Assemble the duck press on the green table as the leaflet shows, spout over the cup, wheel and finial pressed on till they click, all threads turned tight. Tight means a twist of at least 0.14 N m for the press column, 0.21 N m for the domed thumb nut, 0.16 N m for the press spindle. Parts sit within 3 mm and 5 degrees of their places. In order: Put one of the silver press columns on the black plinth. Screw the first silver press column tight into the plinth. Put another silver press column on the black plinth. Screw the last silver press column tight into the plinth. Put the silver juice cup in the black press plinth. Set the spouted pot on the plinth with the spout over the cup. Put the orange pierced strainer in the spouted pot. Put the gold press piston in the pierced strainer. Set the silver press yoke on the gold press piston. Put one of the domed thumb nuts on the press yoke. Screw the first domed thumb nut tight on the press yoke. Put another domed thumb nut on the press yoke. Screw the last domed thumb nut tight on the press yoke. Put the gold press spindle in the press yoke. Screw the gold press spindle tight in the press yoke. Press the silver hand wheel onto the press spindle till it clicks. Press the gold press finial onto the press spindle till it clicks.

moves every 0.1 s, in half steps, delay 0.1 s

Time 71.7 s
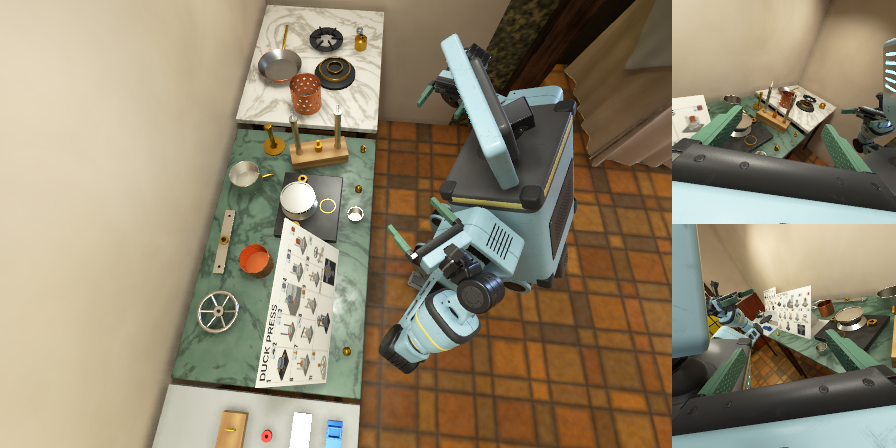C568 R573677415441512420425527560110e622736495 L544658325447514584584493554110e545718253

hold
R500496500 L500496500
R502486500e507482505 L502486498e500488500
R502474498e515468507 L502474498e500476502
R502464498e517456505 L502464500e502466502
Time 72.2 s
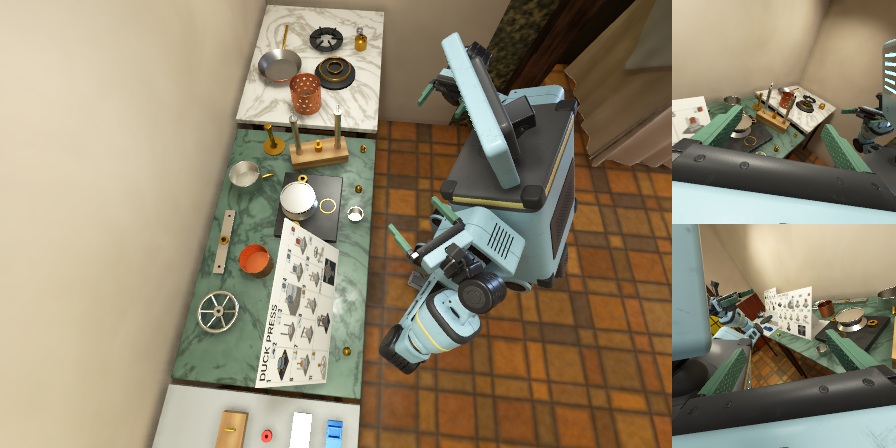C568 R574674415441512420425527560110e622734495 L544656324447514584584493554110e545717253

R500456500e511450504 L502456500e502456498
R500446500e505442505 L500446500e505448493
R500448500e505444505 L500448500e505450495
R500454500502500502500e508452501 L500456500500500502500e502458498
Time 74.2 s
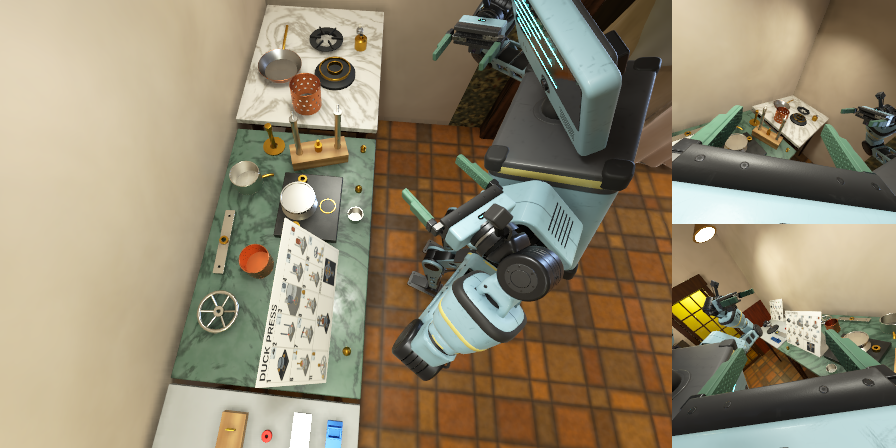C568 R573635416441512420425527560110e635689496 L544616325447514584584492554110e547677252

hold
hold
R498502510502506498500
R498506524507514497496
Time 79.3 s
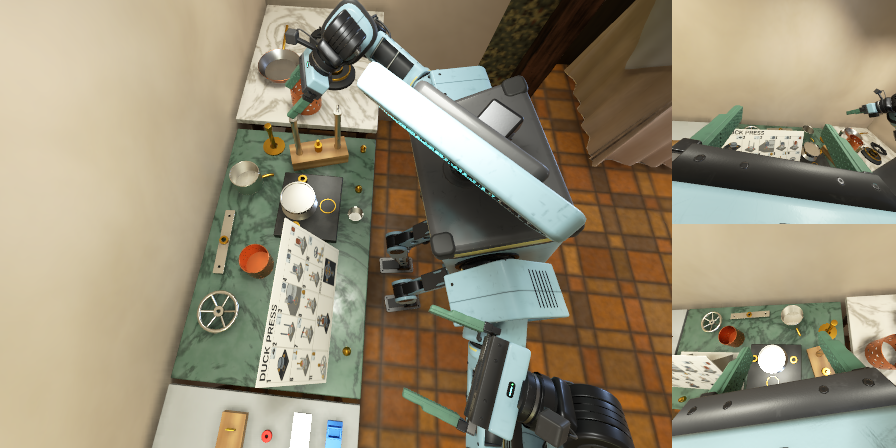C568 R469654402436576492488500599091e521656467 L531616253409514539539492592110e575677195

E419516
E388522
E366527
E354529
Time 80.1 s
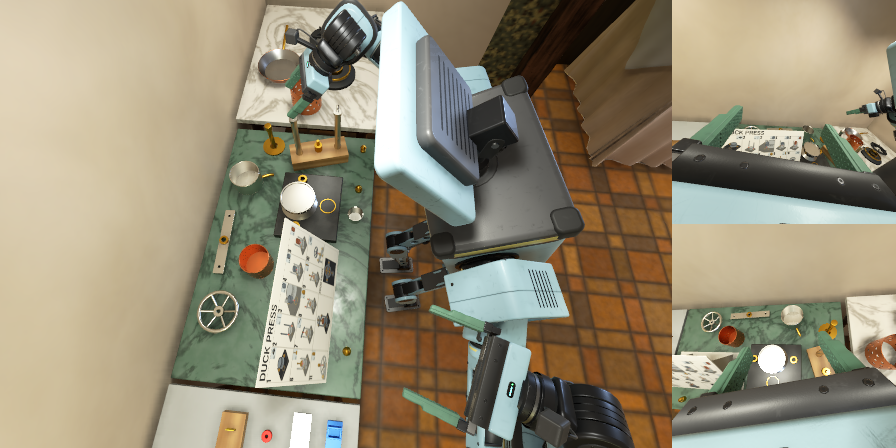C568 R469654402436576492488500599091e521656467 L531616253409514539539493592110e575677195

hold
hold
hold
hold
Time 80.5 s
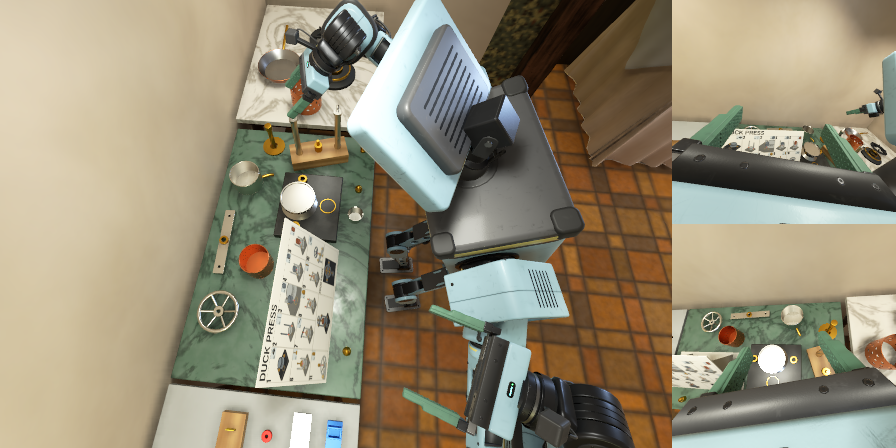C568 R469654402436576492488500599091e521656467 L531616253409514539539493592110e575677195

hold
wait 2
R498508505500500496497
R498518514501502488500e510496508
R493534527503504479493
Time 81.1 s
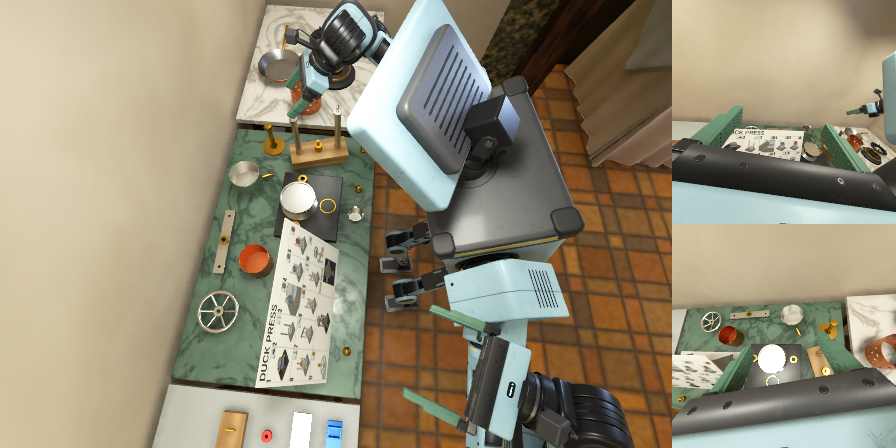C568 R469655403438578492488500599088e522655468 L531616253409514539539492592110e575677195

R491548537504504470483
R488564547504506461500e514504511
R486570557504508456490e513498509
R487570559503508454500e507504506
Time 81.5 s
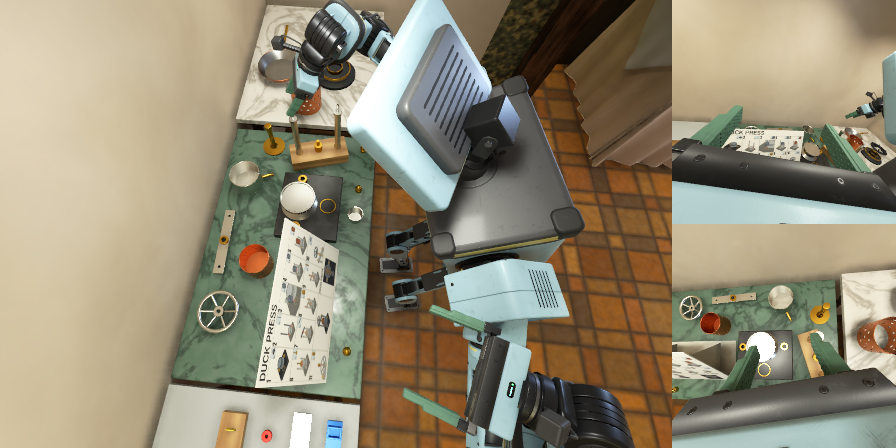C568 R467665410456589496491500600071e524656469 L531616253409514539539493592110e575677195

R488572556503508454493e501508502
R490564551501506460500e497500497
R491554544502506466500e497496497
R494536529503504477500e493496494
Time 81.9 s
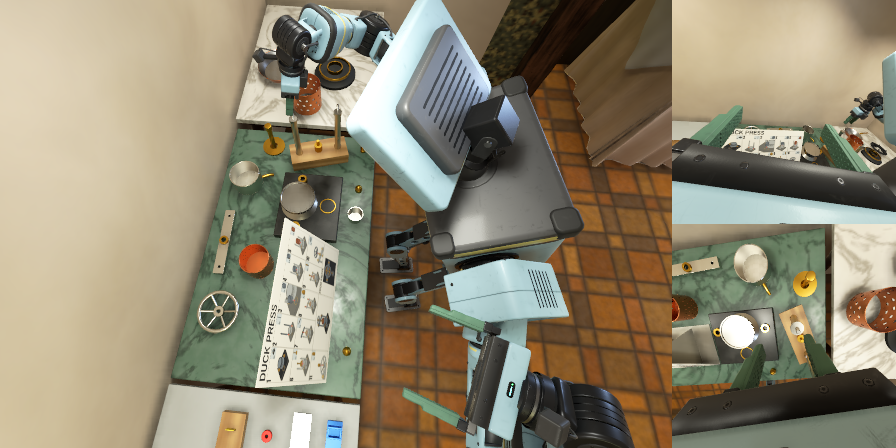C568 R465682424491600499498501600054e524656470 L531616253409514539539492592110e575677195

R497524517501502484500e490500493
R497510508
R499502503500500500497
R500498500501500502497
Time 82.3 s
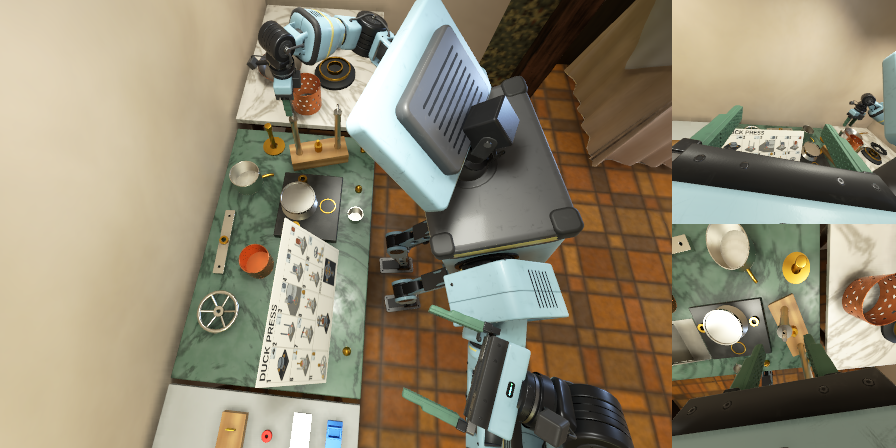C568 R464686427501600500499500600054e523656469 L531616253409514539539492592110e575677195

R500500500500500500500
R500500500
hold
hold
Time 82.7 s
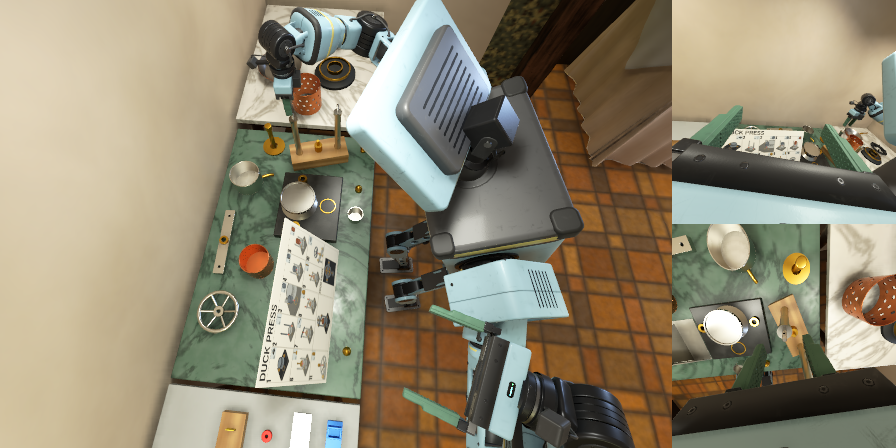C568 R464686427500600500499500600051e523656469 L531616253409514539539493592110e575677195

R502512499
R503526501
R503540501502500499500
R501548502
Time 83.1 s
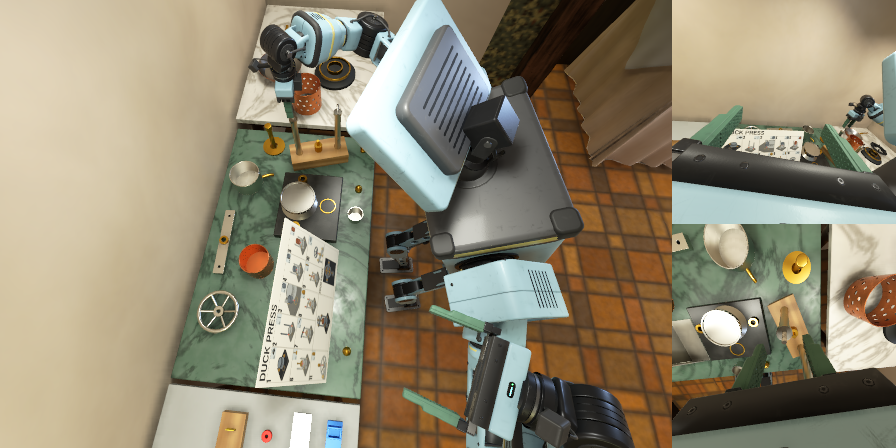C568 R464690428501600500499500600051e524657470 L531616253409514539539493592110e575677195

R500550500
R500548500
R500546500
R500544500
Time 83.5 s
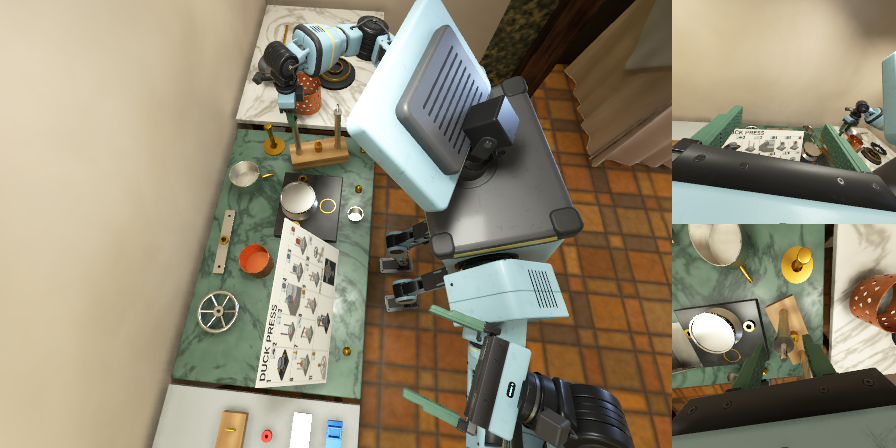C568 R464702428501600501499499600051e526662471 L531616253409514539539492592110e575677195

R500538500
R500530500
R500514500
R500504500
